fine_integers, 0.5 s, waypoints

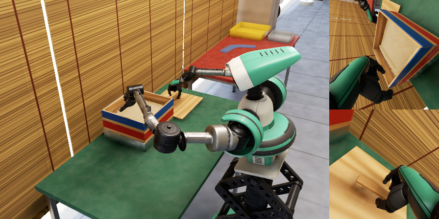R 670 -375 72, 6 0 -100, 100 0 6, 26, tips 15 18 124, 15 76 125, 7 43 74, -10 41 65, -22 39 59. L 657 165 259, 66 14 -74, -9 99 10, 29, tips 15 -16 124, 15 -78 125, 7 -43 74, -10 -40 66, -22 -39 59. Base. Camera -245 1289 1095, 44 -74 -51, -86 -51 -1
67025,-37511,7190,21883,21940,556,2647,1485,1800,12407,1513,7558,12507,665,4336,7365,-982,4063,6548,-2155,3934,5949,65725,16506,25853,-611,24078,1684,2921,1510,-1612,12416,1521,-7755,12517,650,-4312,7415,-1002,-4022,6579,-2163,-3938,5946,0,0,0

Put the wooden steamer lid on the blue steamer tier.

67025,-37511,6390,21777,22023,713,2606,1495,1986,12470,1529,7419,12570,665,4336,7467,-983,4063,6651,-2111,3938,5900,65794,16526,25899,-692,24086,1706,2943,1564,-1550,12439,1533,-7821,12541,648,-4347,7352,-1006,-4015,6581,-2104,-3960,5844,-5,10,12
